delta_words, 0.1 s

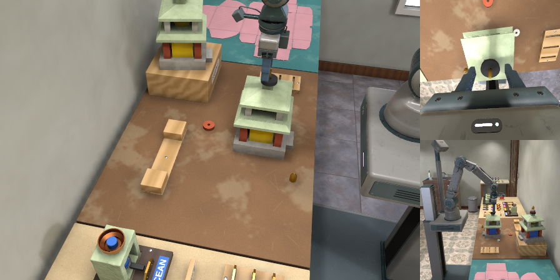R 153 611 855, 1 100 0, 24 0 97, 60. Base. Camera 873, 0 72 69, 100 0 0

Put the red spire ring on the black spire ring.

R left 19 down 5 away 6 cw 9 B500500500
